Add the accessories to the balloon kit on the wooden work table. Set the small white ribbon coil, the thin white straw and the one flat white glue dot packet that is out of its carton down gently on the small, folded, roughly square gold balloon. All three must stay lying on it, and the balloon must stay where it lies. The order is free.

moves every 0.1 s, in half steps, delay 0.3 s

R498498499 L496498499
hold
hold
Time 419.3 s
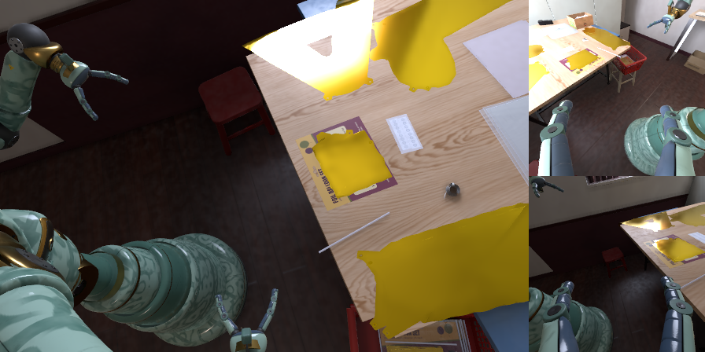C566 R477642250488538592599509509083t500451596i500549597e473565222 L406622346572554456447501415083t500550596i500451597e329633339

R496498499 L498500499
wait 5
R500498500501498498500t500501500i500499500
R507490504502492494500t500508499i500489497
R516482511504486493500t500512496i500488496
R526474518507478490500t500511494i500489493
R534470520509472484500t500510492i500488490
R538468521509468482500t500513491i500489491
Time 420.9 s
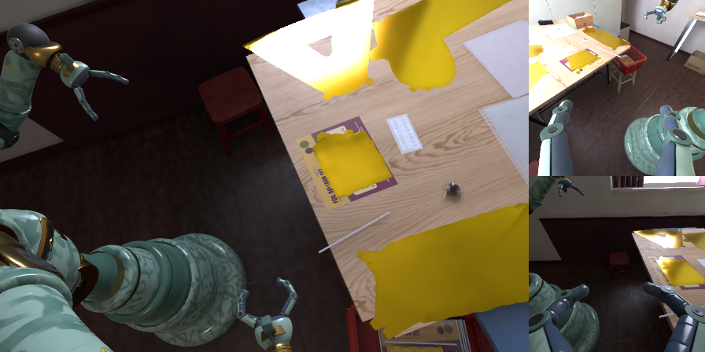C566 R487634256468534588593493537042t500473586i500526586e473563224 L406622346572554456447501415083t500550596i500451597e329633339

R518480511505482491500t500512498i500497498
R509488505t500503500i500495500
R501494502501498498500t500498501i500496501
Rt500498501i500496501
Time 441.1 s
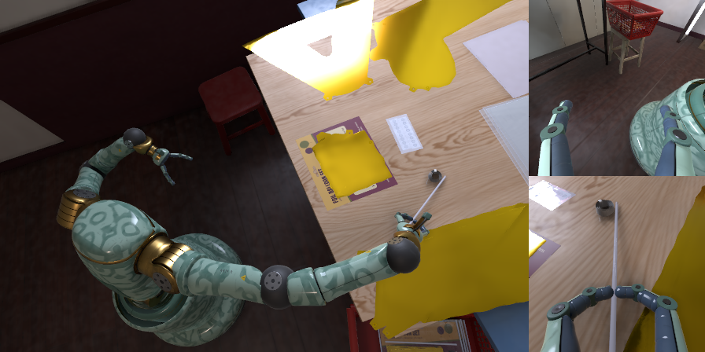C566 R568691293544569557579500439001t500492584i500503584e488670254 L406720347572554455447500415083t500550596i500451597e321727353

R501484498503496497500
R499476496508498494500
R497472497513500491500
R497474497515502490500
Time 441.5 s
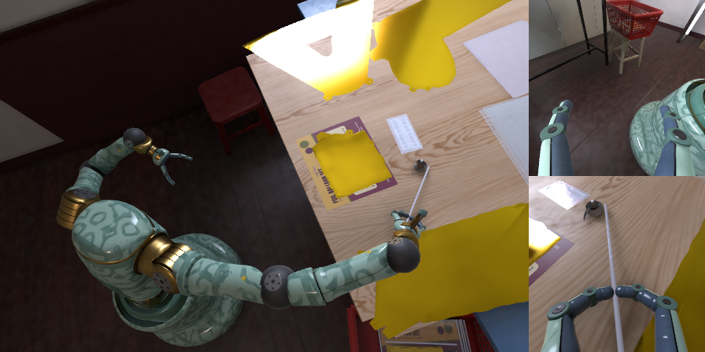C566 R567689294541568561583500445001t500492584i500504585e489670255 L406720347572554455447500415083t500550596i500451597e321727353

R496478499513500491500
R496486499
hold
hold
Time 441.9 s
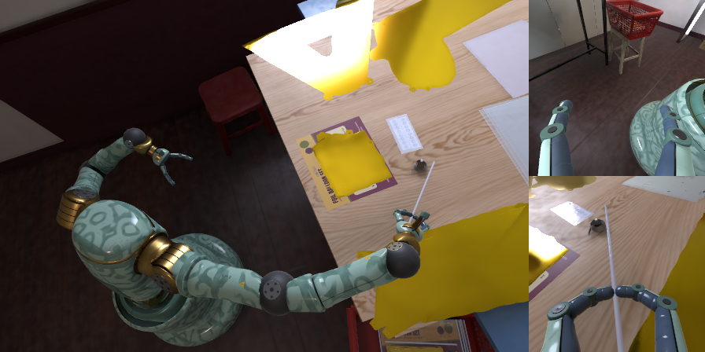C566 R567684294545559567583500445000t500492584i500504585e488671250 L406720346572554455447500415083t500550596i500451597e321727353

hold
R478496510
R457496527
R436496542502500499500
R422496552
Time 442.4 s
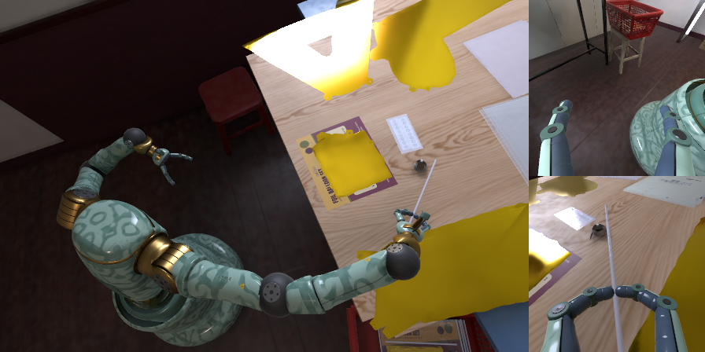C566 R567684294545559568583500445000t500492584i500504585e487671248 L406720347572554455447500415083t500550596i500451597e321727353

R414492558
R414492558501500498500
R417494555502500499500
R423500550502500499500
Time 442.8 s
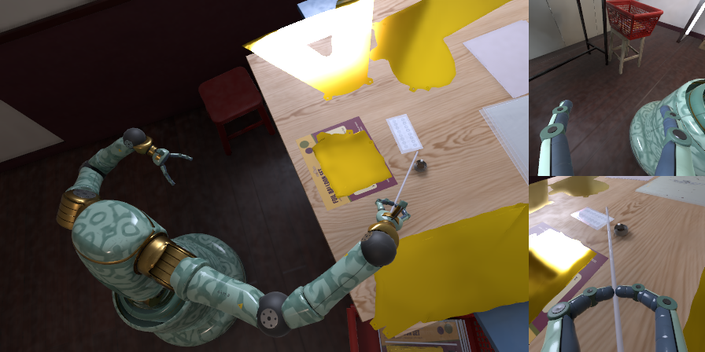C566 R554683304545558568583500445000t500492584i500504585e486681239 L406720346572554455447500415083t500550596i500451597e321727353

R439512538t500502499i500496497e500520500
R457526527e499516498
R472534517
R483532510
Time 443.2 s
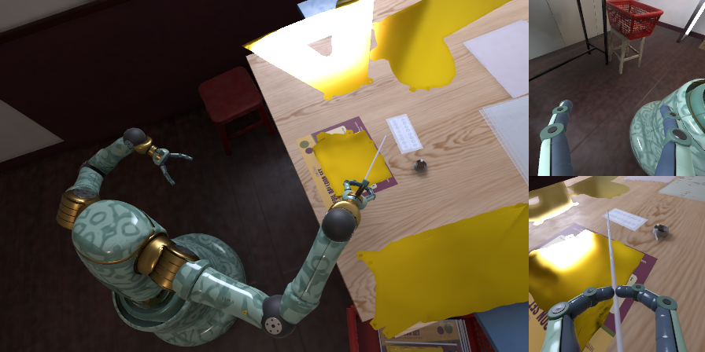C566 R537683316546556569583500445000t500492584i500504585e486689239 L406720347572554455447500415083t500550596i500451597e321727353

R491526504
R494518500
R497508497
hold
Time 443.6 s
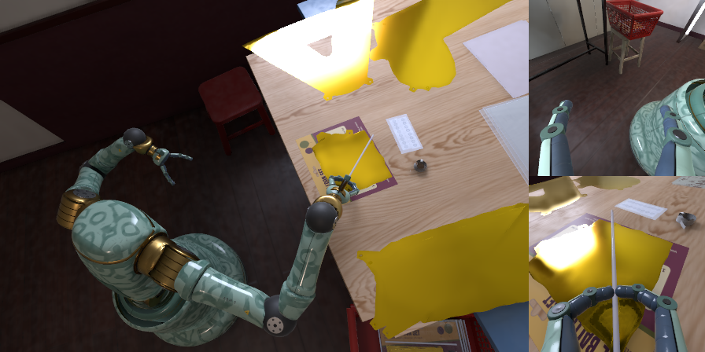C566 R532690319546556569583500445000t500492584i500504585e486694239 L406720347572554455447500415083t500550596i500451597e321727353

hold
R498498499
hold
hold
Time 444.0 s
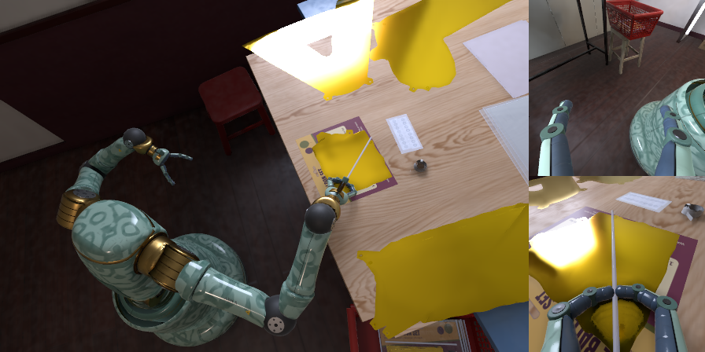C566 R532692319546556569583500445000t500492584i500504585e486696239 L406720347572554455447500415083t500550596i500451597e321727353

Rt500501500
Ri500499499
Rt500499500i500501500
Rt500497499i500504500
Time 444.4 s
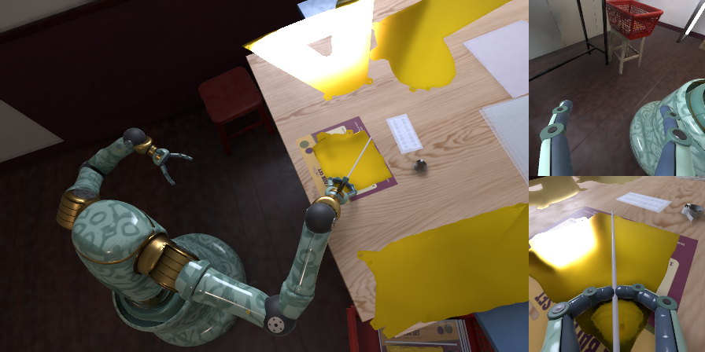C566 R532692319546556569583500445000t500492584i500504585e486695239 L406720347572554455447500415083t500550596i500451597e321727353

Rt500494499i500506500
Rt500497500i500507500
hold
hold
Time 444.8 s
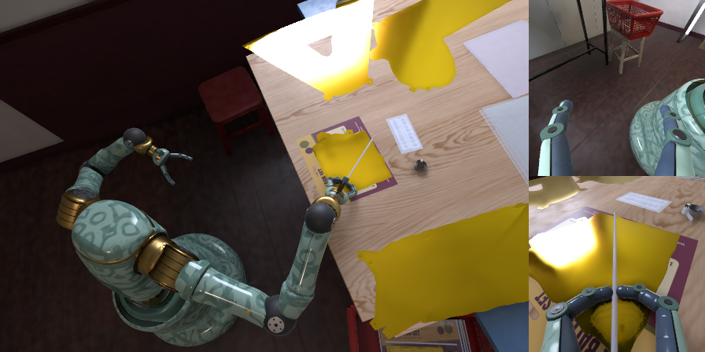C566 R532692319546556569583500445006t500489584i500506585e486695239 L406720347572554455447500415083t500550596i500451597e321727353

R497496497i500502500
R497484497
R496470499
R496464499
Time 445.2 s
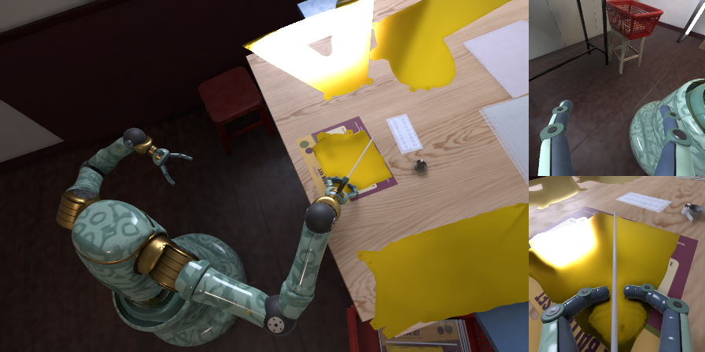C566 R532692319546556569583500445012t500488584i500511585e486695239 L406720347572554455447500415083t500550596i500451597e321727353

R499468498
R499480498
hold
hold
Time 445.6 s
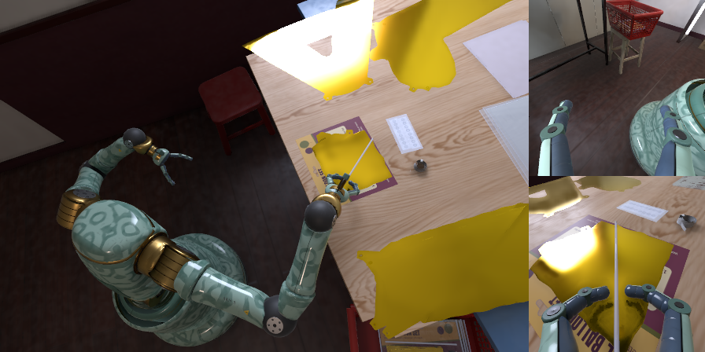C566 R532686319546556569583500445013t500488584i500512585e486689239 L406720347572554455447500415083t500550596i500451597e321727353

hold
Rt500498502i500501502
Rt500491508i500509508
Rt500479513i500522513
Rt500470510i500532510
Rt500472504i500529504
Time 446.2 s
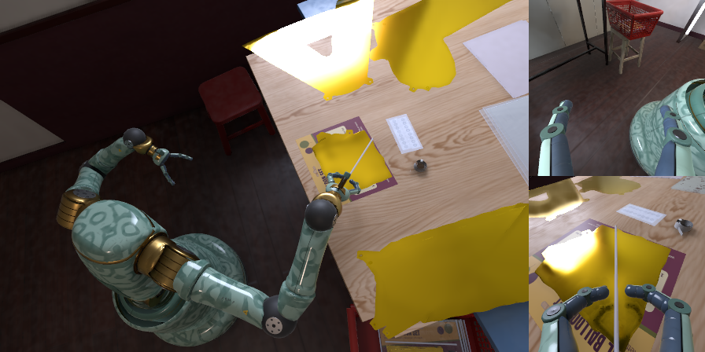C566 R532685319546556569583500445018t500486587i500514587e486689239 L406720347572554455447500415083t500550596i500451597e321727353

Rt500482500
hold
hold
hold
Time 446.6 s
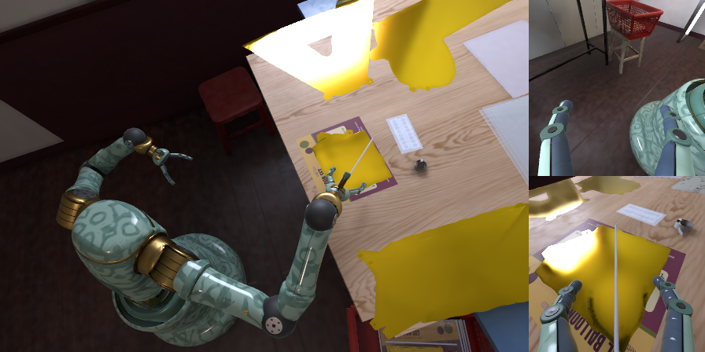C566 R532685319546556569583500445083t500453597i500547597e486689239 L406720347572554455447500415083t500550596i500451597e321727353

R519490499501504498500t500508500i500488500
R541482502501510498500t500512500
R558484502501520498500i500489499
R568488501502528499500t500509499i500490499
R572492504503534497500t500506500i500496500
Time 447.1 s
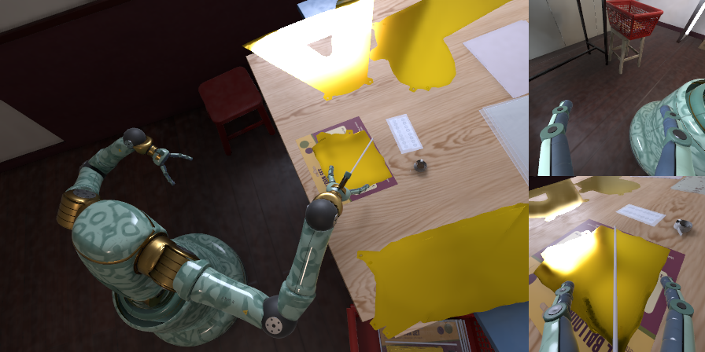C566 R535684319547556568582500443077t500455597i500543598e486681239 L406720347572554455447500415083t500550596i500451597e321727353

R572494504503536497500t500506499i500495500
R570496504503536497500t500505500i500496500
R569494506503538497500t500497500i500493500
R569494506501536496500t500502501i500487499
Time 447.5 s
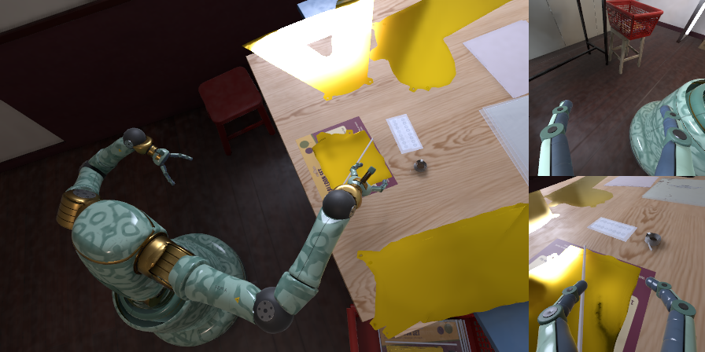C566 R551682320561555557568500427056t500466597i500533597e485665248 L406720347572554455447500415083t500550596i500451597e321727353

R567494505501534496500t500502500i500499500
R553496503501528496500
R537496502501520498500t500502499
R518496501
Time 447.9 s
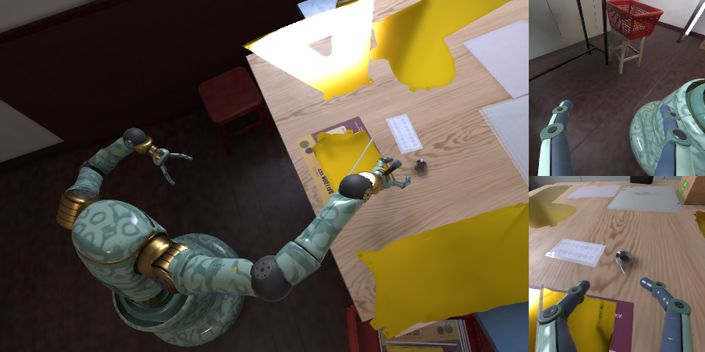C566 R566682321575553539547500412045t500468597i500524596e486661265 L406720347572554455447500415083t500550596i500451597e321727353

R504498499502504501500
R497498497
hold
hold
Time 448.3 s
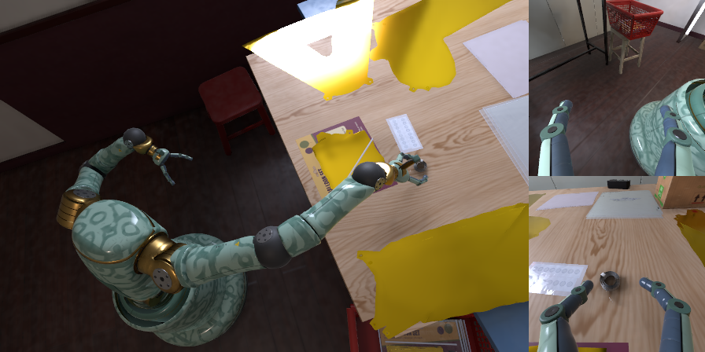C566 R574681322580552530536500407046t500471596i500528597e487663274 L406720347572554455447500415083t500550596i500451597e321727353

R505512510500498494500
R517526522503498490500
R518532524502498492500
R513528518502498494500
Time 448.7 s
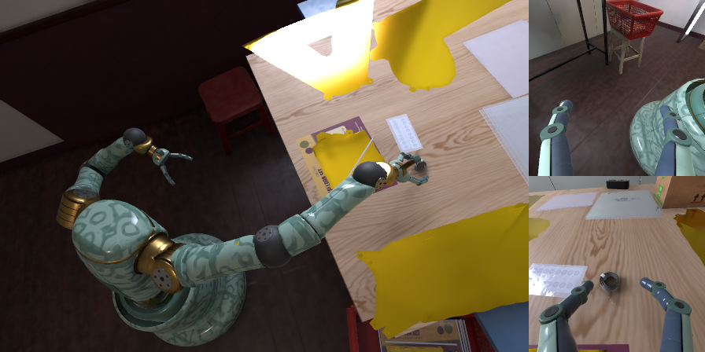C566 R574682322580551530535500406046t500471596i500528597e487664275 L406720347572554455447500415083t500550596i500451597e321727353

R506526508501498496500
R499522502
R494512498
R494502498
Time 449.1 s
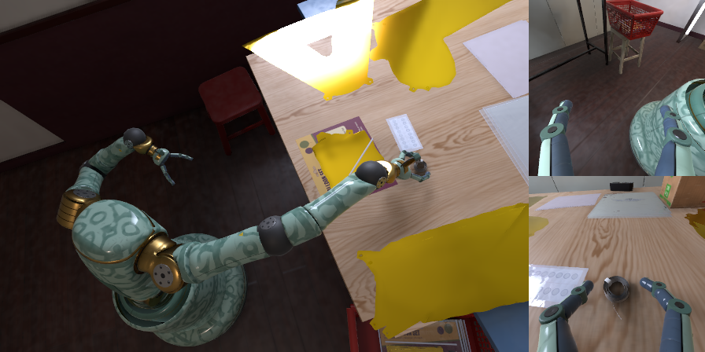C566 R578689327582547532537500407046t500471596i500528597e488670281 L406720347572554455447500415083t500550596i500451597e321727353

hold
hold
hold
Rt500505500i500495500
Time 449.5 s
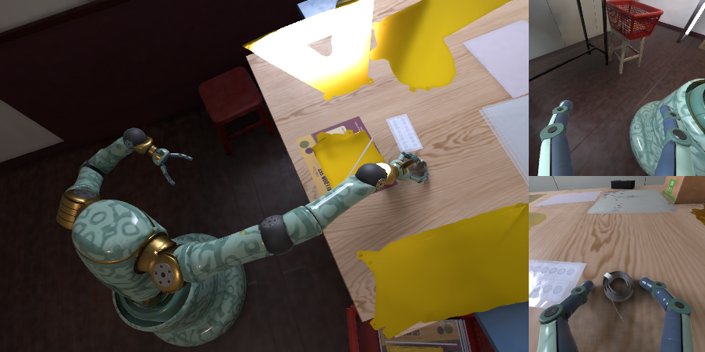C566 R578691327582546533537500407046t500471596i500528597e488671281 L406720347572554455447500415083t500550596i500451597e321727353

hold
Rt500505500i500495500
Rt500505500i500495500
Rt500505500i500495500
Rt500505500i500495500
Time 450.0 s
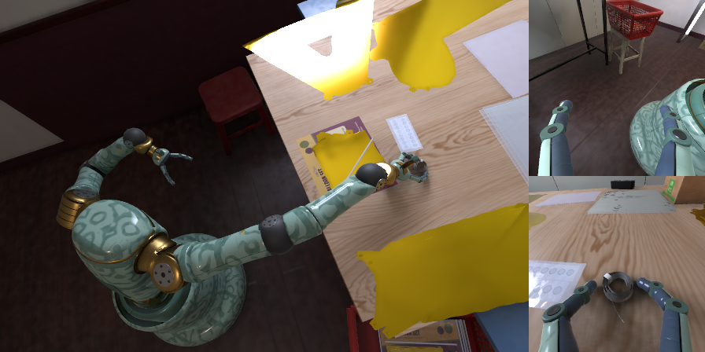C566 R578691327582546533537500407037t500476596i500524597e488671281 L406720347572554455447500415083t500550596i500451597e321727353

Rt500505500i500495500
Rt500503500i500494499
Rt500507498i500487496
Rt500511497i500482494
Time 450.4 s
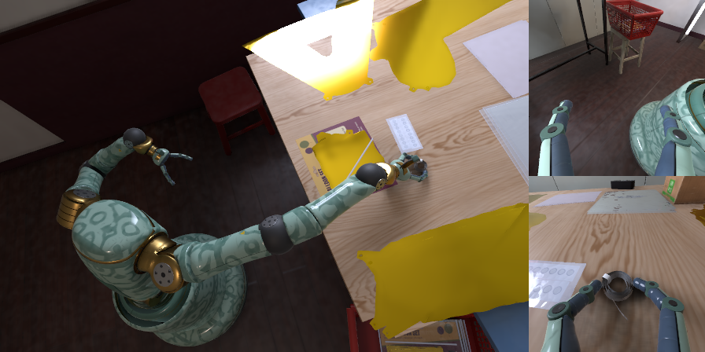C566 R578691327582546533537500407030t500480596i500521597e488671281 L406720347572554455447500415083t500550596i500451597e321727353

R494490498t500511496
R490476497t500512496i500482494
R485464496
R481458492
